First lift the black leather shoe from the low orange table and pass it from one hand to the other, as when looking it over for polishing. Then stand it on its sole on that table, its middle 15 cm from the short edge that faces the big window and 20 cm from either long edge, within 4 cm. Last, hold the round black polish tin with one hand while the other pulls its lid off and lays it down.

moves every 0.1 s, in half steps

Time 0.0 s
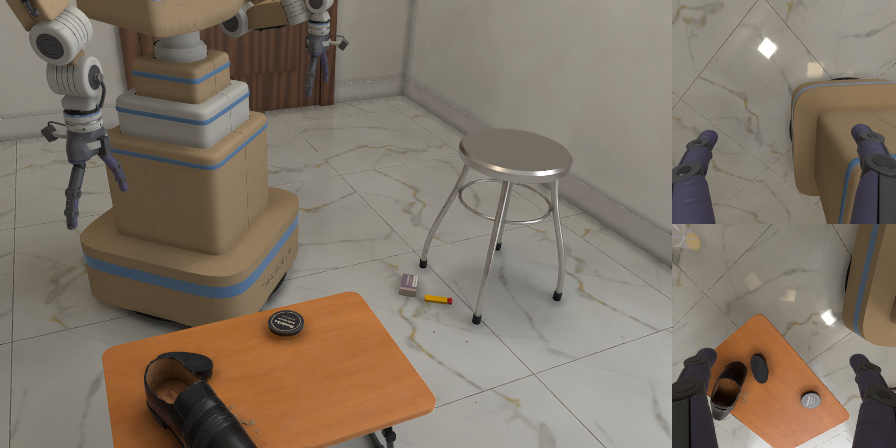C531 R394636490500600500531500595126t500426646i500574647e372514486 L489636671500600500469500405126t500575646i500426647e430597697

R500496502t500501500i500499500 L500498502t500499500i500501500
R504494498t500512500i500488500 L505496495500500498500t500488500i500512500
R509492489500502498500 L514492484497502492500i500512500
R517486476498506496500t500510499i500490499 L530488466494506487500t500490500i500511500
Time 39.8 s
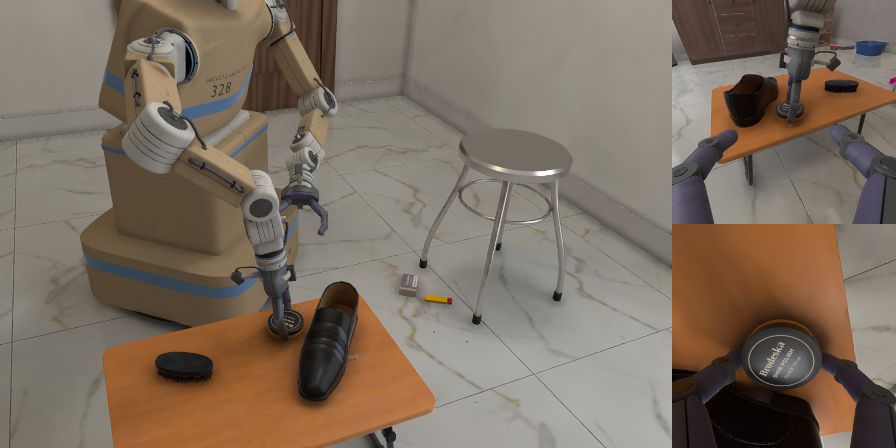C531 R479704492518598500501500600069t500455646i500540646e427598481 L482680543500526403400500500090t500554646i500447646e489649665

R499458510
R500444514
R502430518
R501426520
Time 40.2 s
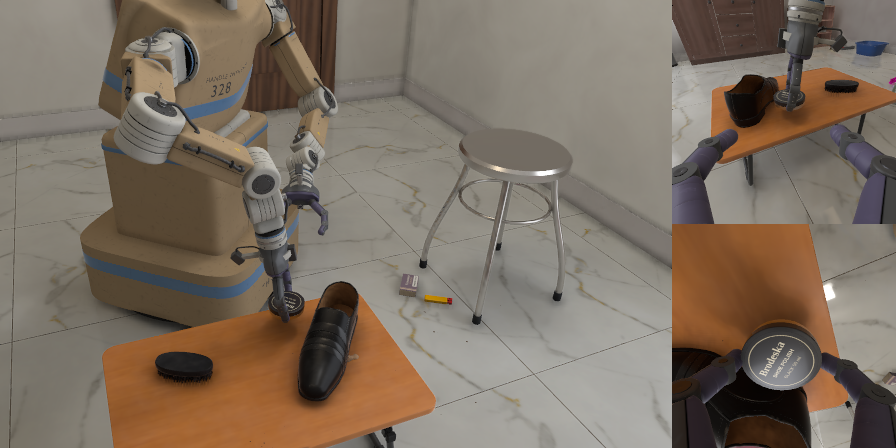C531 R479694495518598500501500600069t500455646i500540646e424593480 L482679543500526403400500500090t500554646i500447646e489649666

R502428530 L498498502
R504434544
R506444564e531472508
R506456578e544476513 L500496498
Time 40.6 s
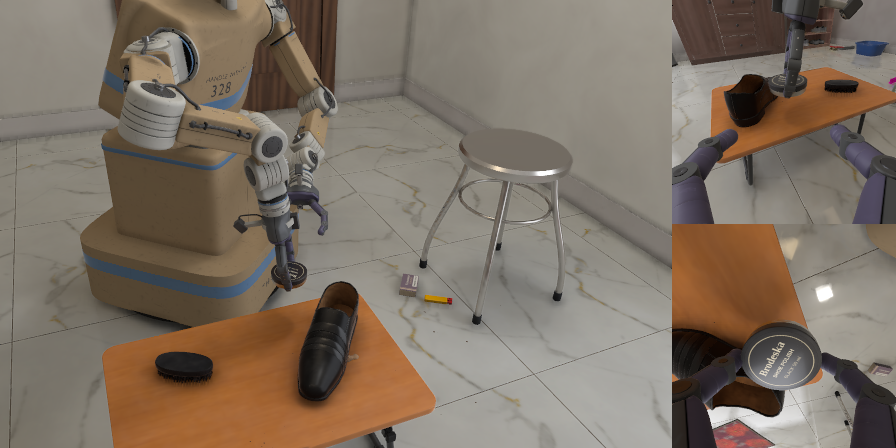C531 R480680506518598500501500600069t500455646i500540646e426588480 L482680543500526403400500500090t500554646i500447646e489649666

R507470584500498502500e557486519 L501498490
R507482586e563488522 L499502478
R504494578 L499504460
R504500562 L499504448
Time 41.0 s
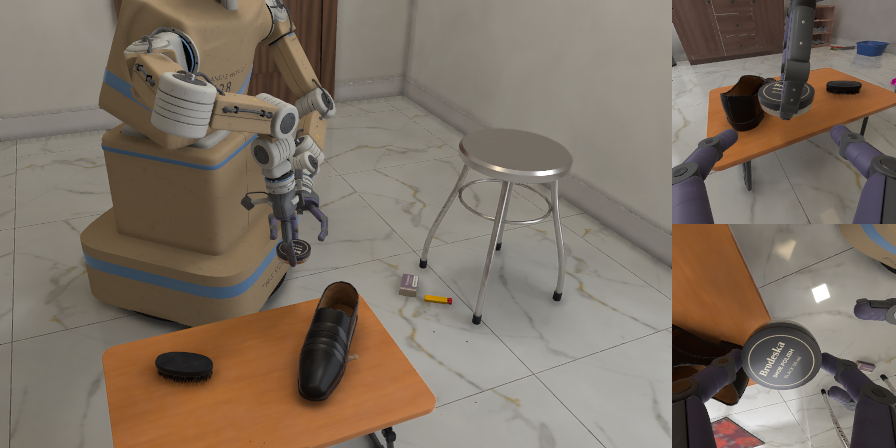C531 R481677522517598500500500600069t500455646i500540646e438585484 L482681537500526403400500500090t500554646i500447646e487649661

R504502544502500500500 L499504446
R501502526 L498504456
L498500468
L498496482
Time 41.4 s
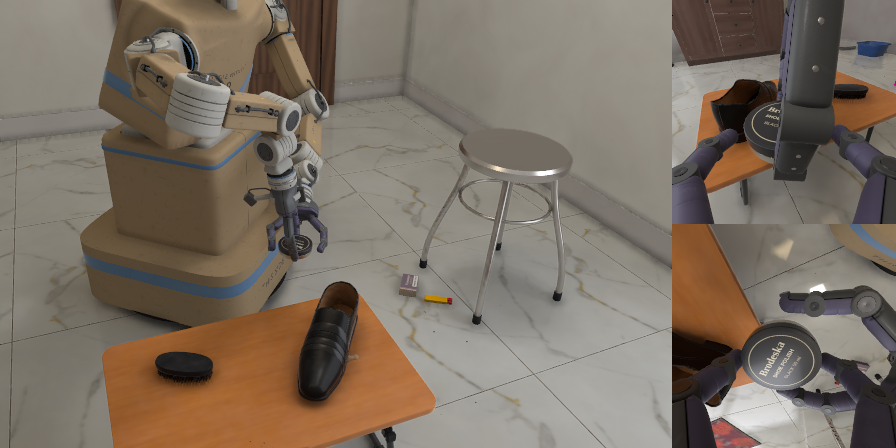C531 R482678526517598500500500600069t500455646i500540646e443586487 L482682528500526403400500500090t500554646i500447646e483646650

L499496494
R498496502
hold
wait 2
L498496502t500492500i500506500
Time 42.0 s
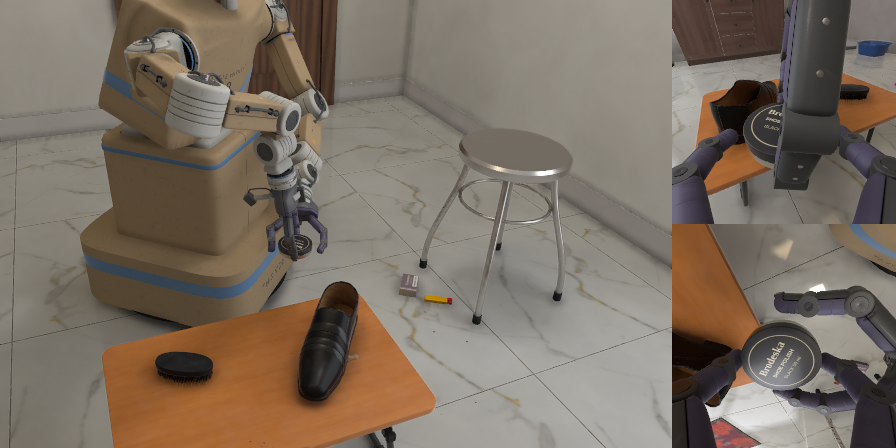C531 R482678527517598501500499600069t500455646i500540646e443586487 L482682528500526403400500500090t500553646i500447646e482646649

hold
L498496502t500495500i500506500
L498496502i500506500
Li500506500
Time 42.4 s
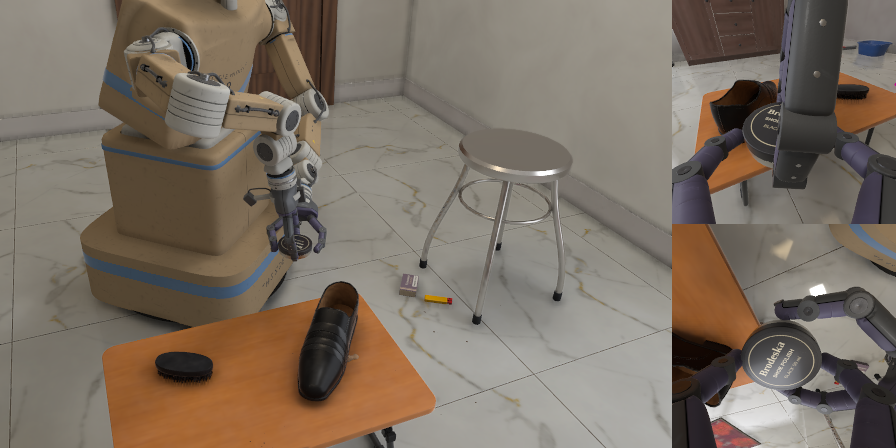C531 R482678527517598501500499600069t500455646i500540646e443586487 L482682528500526403400500500075t500547646i500455646e483646649

Lt500499500i500505500
Lt500498500i500505500
Lt500497500i500505500
Lt500496500i500505500
Lt500495500i500500501
Lt500494500i500509500
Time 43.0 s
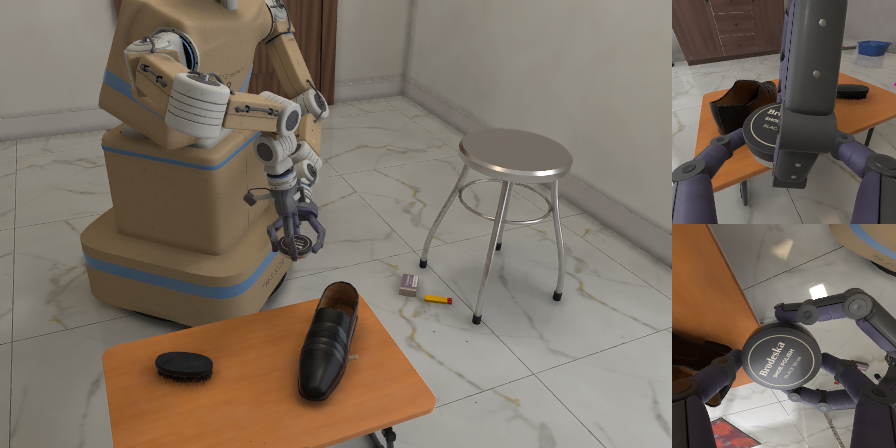C531 R482678527518598500500500600069t500455646i500540646e443586487 L482682528500526403400500500068t500543646i500459647e483646649

Lt500483498i500527495
Lt500473494i500543486
L498496502500502500500t500469493i500545484
Lt500467492i500546483
hold
R500496500 Lt500468492
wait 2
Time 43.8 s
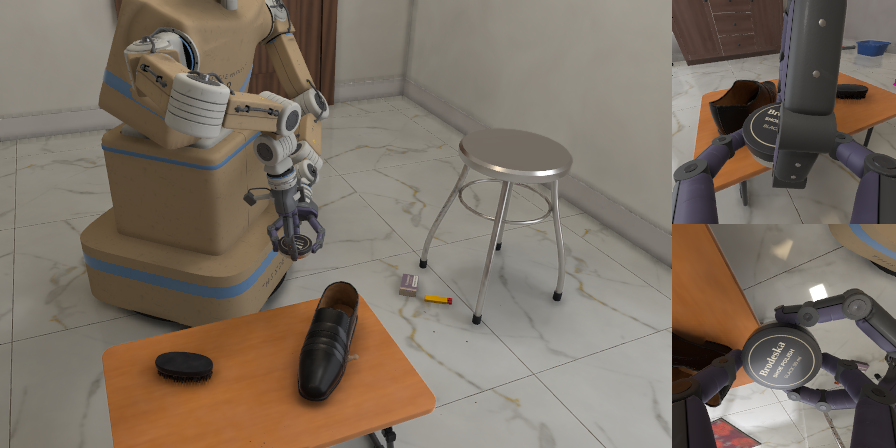C531 R482678527517598501500499600069t500455646i500540646e443586487 L482682528500526403400500500064t500542646i500461646e483646649

R500494500
R500492500
R500488502
R500484502
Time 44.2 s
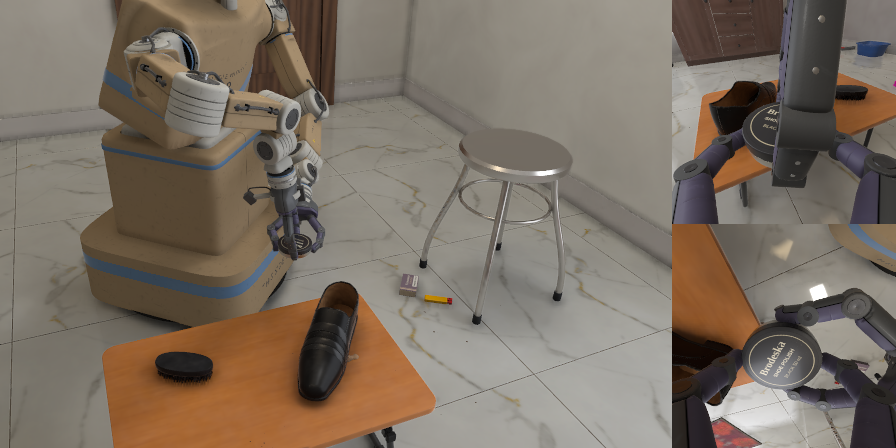C531 R482677526517598500500500600069t500455646i500540646e443585487 L482681528500526403400500500064t500541646i500461646e483646649

R500480502
R500478502
R498478502
R498478500
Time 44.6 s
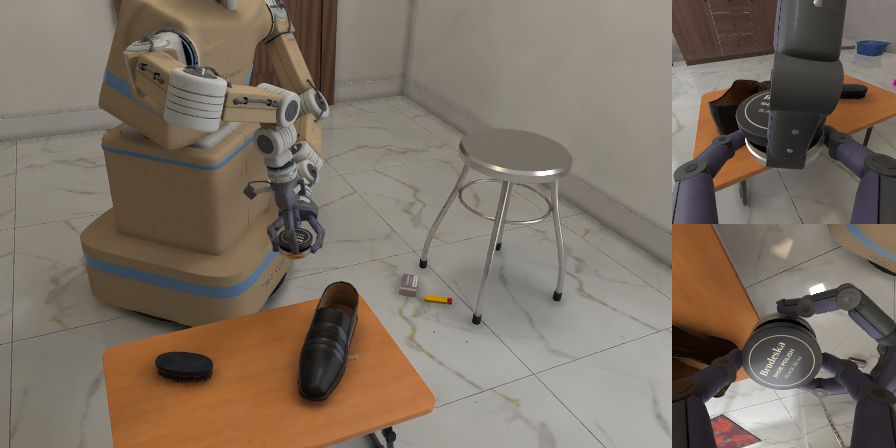C531 R482674526518598500500500600069t500455646i500540646e442583487 L482682528500526403400500500064t500542646i500461646e483646649

R498474500
R498474502
R500476502
R498482502
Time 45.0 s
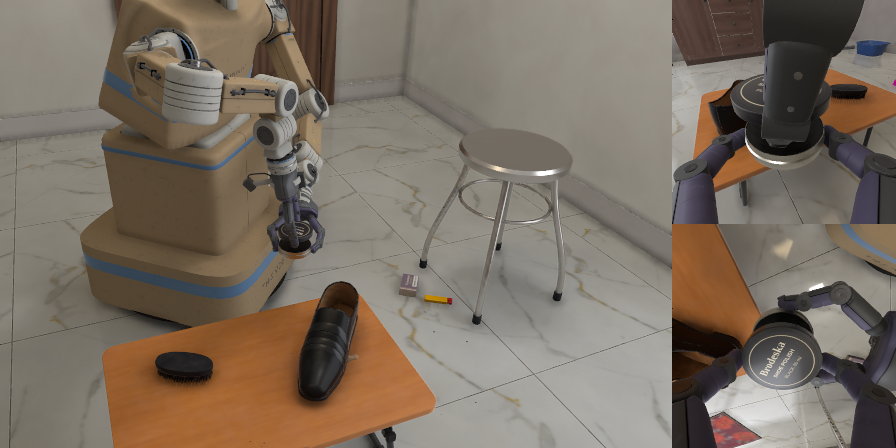C531 R482669526518598500500500600069t500455646i500540646e441581487 L482682528499526403400500501064t500542646i500461646e483646649

hold
hold
hold
hold
R493496489500500502500
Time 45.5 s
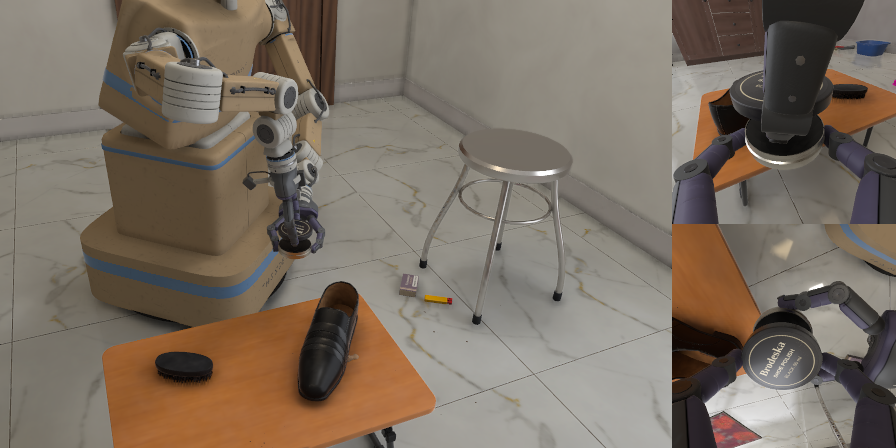C531 R482669527518598500500500600069t500455646i500540646e441580487 L482682528500526403400500501064t500542646i500461646e483646649

R483494474
R470496453499500504500
R459504435499500508500e438508474
R454520427499500510500e436516476
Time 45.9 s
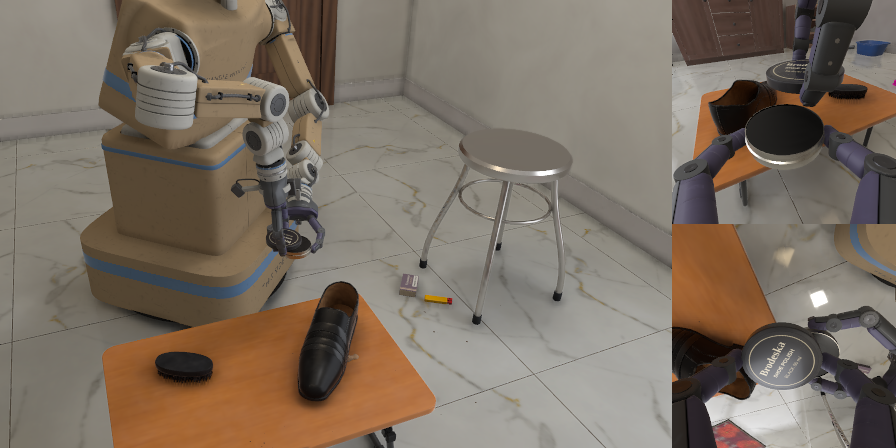C531 R475670516513599501500499600069t500455646i500540646e432581482 L482682528500526403400500501064t500542646i500461646e483646649

R454536427499500510500e441524479
R453552427497500510500e450530484
R455564431497500510500e460532489
R459566435499500508500e471528494
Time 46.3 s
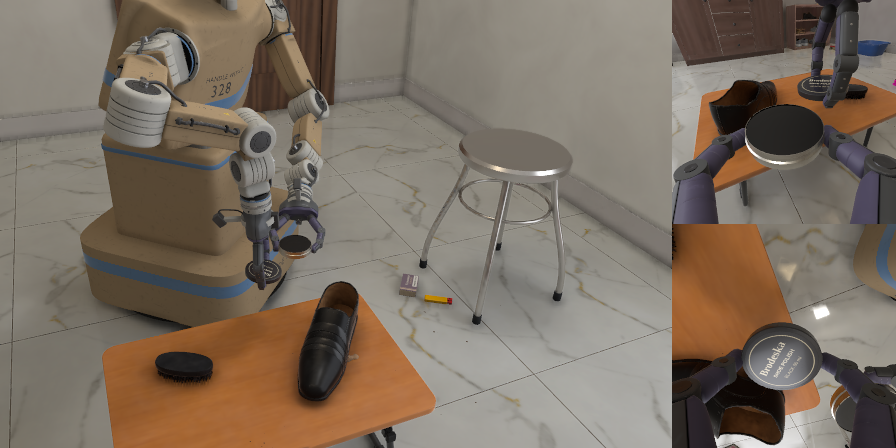C531 R466682501506600500500500600069t500455646i500540646e421586479 L482681528500526403400500500064t500542646i500461646e483646650

R459570435499500510500
R460568437499500508500
R462566440497500506500
R468560452499500504500e492532501
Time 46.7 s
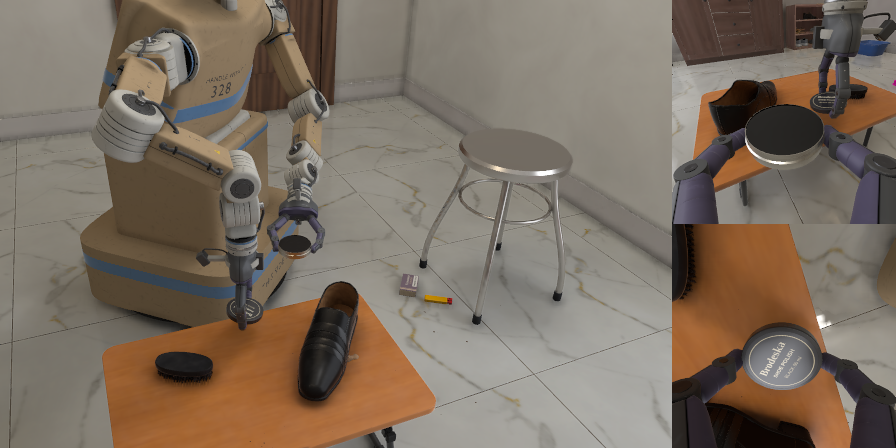C531 R458696488500600500500500600069t500455646i500540646e416592478 L482682528500526403400500501064t500542646i500461646e483646650

R477550465498500502500
R483540476
R490528487
R496514497
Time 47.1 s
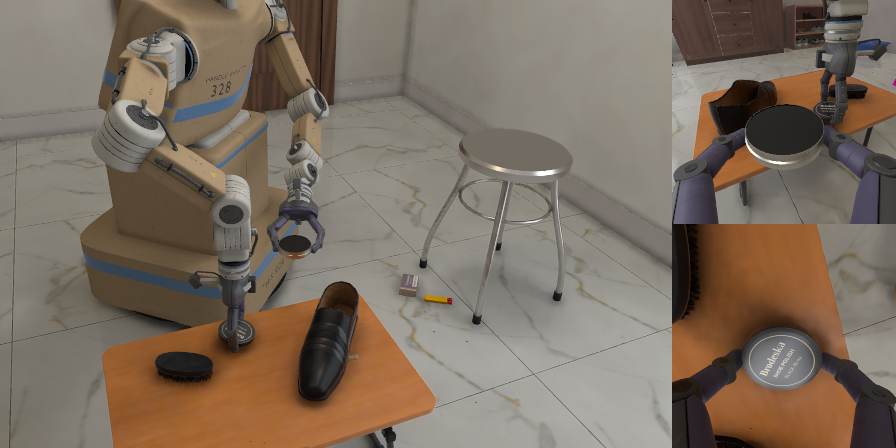C531 R455704483499600500500500600069t500455646i500540646e416597478 L482682528500526403400500501064t500542646i500461646e483645649

R500504500t500525496i500464491
Rt500509500i500487499
R500498502t500499500i500501500
Rt500497500i500503500
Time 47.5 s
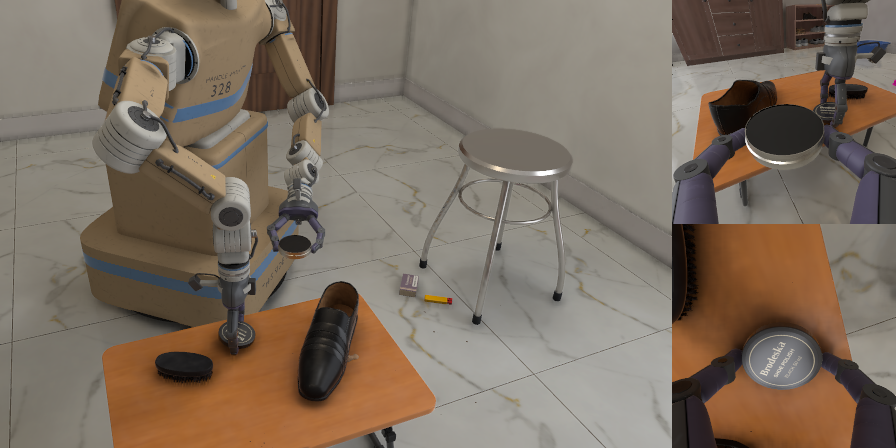C531 R455706483499600500500500600073t500453646i500542647e416597478 L482682528500526403400500501064t500542646i500461646e483645649

Rt500495500i500504500
Rt500490500i500512500
Rt500493500i500510500
Rt500498500i500506500
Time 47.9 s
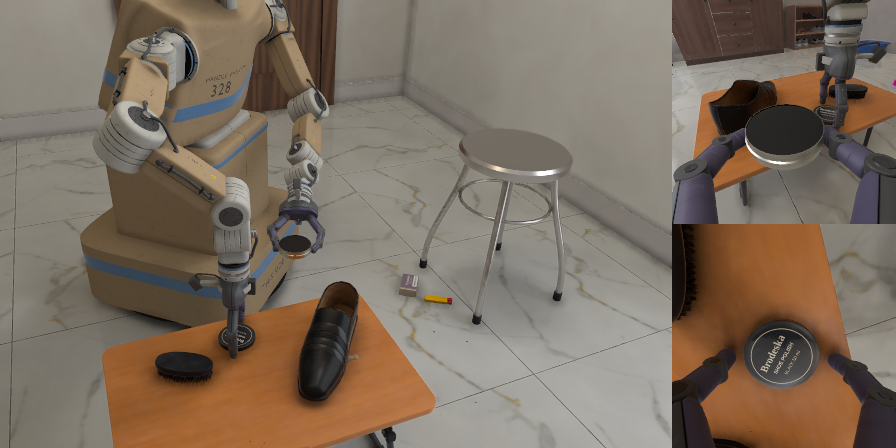C531 R455706483499600500500500600091t500445646i500552647e416597478 L482682528500526403400500501064t500542646i500461646e483645649

hold
hold
Rt500501500
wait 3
R500480502
R502460504
R508434513
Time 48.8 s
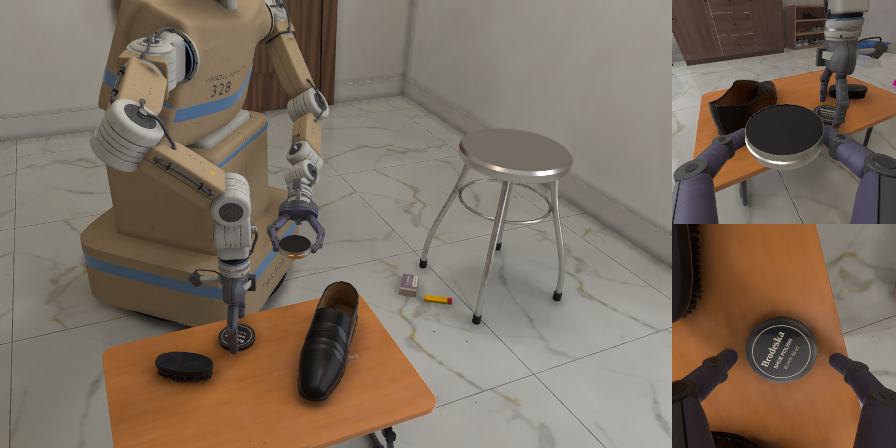C531 R455703483499600500500500600090t500447646i500553647e415596478 L482682528500526403400500501064t500542646i500461646e483645649

R513414525
R521402536
R526400543
R529402553
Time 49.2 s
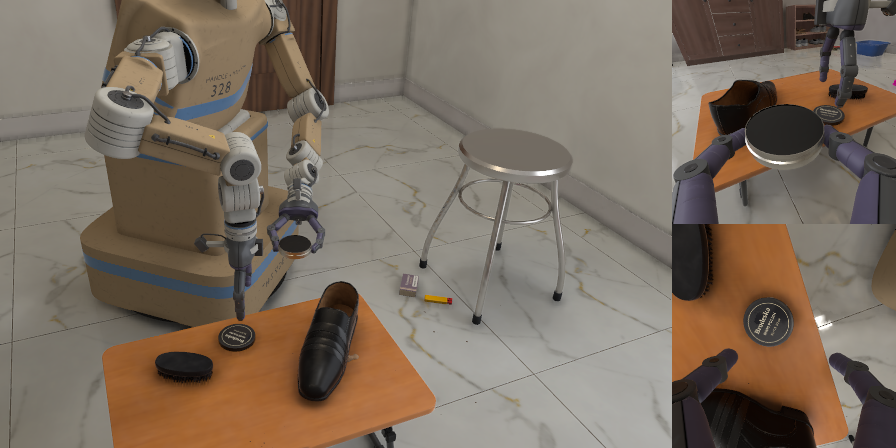C531 R459684490500600500500500600090t500447646i500553647e413590478 L482682528500526403400500500064t500542646i500461646e483645649

R534414558500500498500e539458505
R541436569501500494500e547460508
R546456581501500490500e556468513 Le503496496
R552476590502500486500e565482516
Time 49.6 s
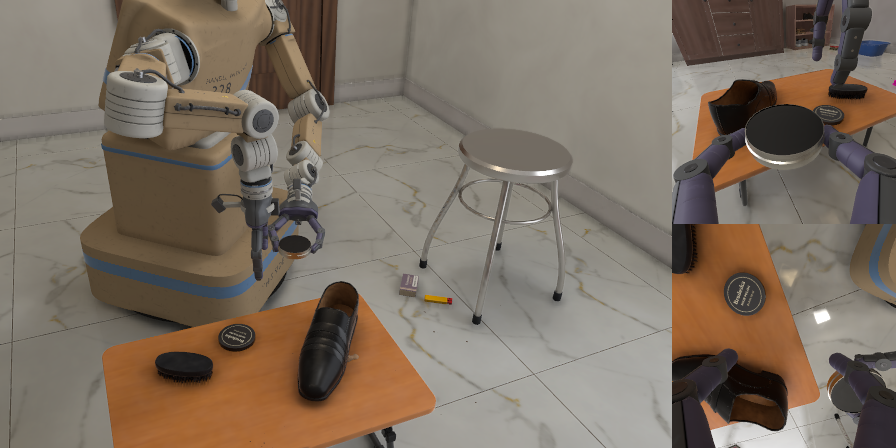C531 R467671503504600499500501600090t500447646i500553647e422582479 L482682528500526403400500500064t500542646i500461646e483646650

R556486596502500484500
R552500590502502484500
R544506579502500486500
R531518557
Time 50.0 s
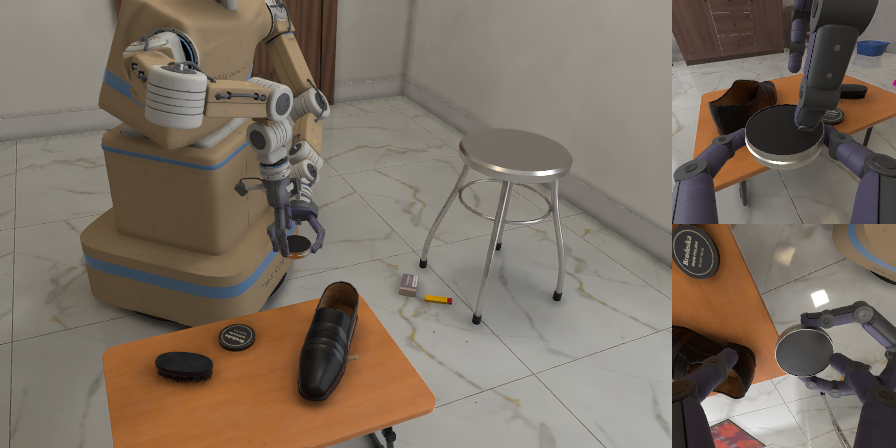C531 R479670522515599500500500600090t500447646i500553647e437581484 L482682528500526403400500500064t500542646i500461646e483645649

R518526534501500496500
R508530517
R503528508
R500520502
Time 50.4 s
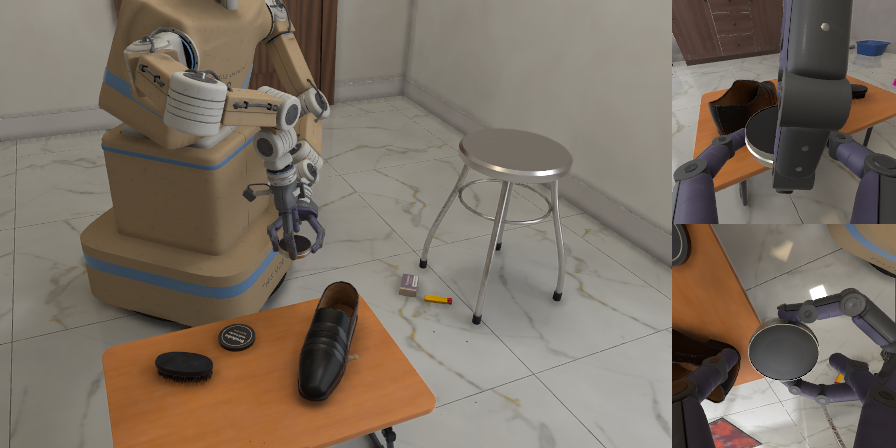C531 R481677526517599500500500600090t500447646i500553647e442585487 L482682528500526403400500500064t500542646i500461646e483645649

R500512500
hold
R498498502
hold
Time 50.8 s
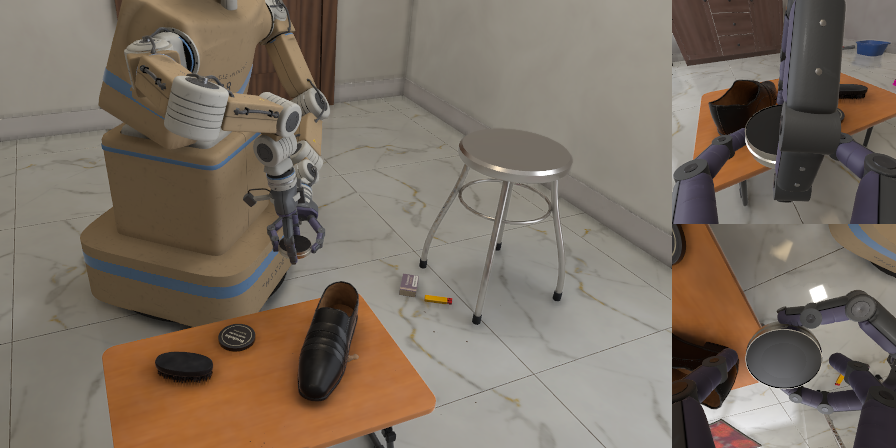C531 R481679526517599501500499600090t500447646i500553647e442587486 L482682528500526403400500500064t500542646i500461646e483645649

Rt500505500i500495500
hold
hold
Rt500502500i500495500
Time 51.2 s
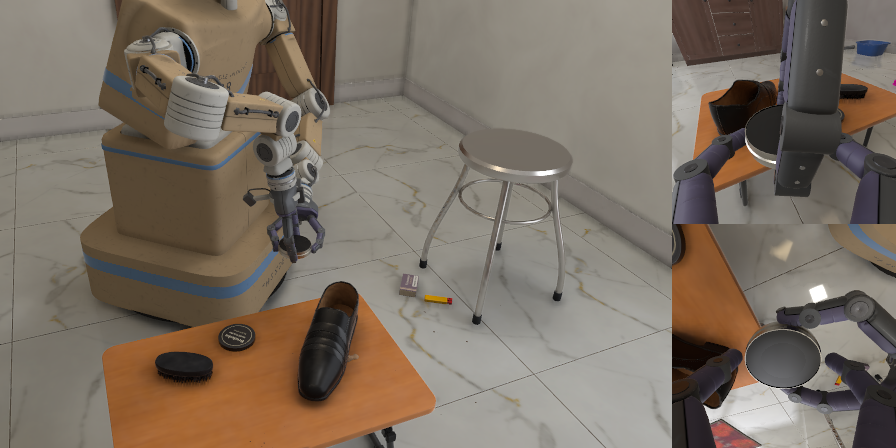C531 R481678526517599501500499600081t500451646i500548647e442587486 L482682528500526403400500501064t500542646i500461646e483645649

Ri500495500
Rt500502500i500495500
Rt500503500i500495500
Rt500503500i500495500
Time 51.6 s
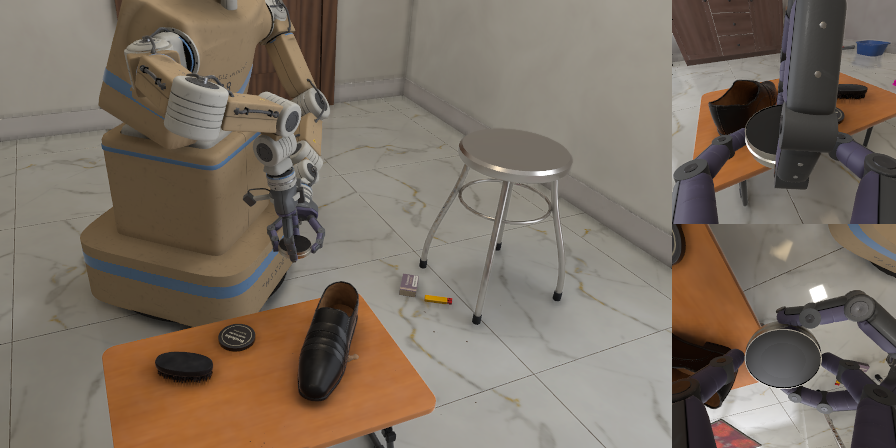C531 R481678526517599501500499600072t500454646i500542647e442587486 L482682528500526403400500501064t500542646i500461646e483645649

Rt500503500i500495500
Rt500503500i500499500
Rt500505500i500501500
Rt500501500i500498500
Rt500511499i500481497
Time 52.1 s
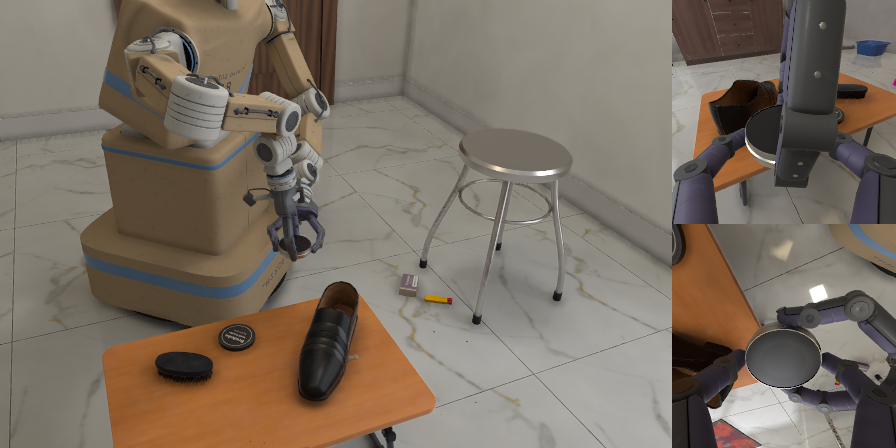C531 R481678526517599501500499600069t500457646i500542647e442587486 L482682528500526403400500501064t500542646i500461646e483645649

Rt500523496i500464491
Rt500531493i500454484
Ri500456485
Rt500533492i500455484
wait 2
Lt500484498i500525495
Lt500499500i500501500
Lt500502500i500498500
Lt500504500i500496500
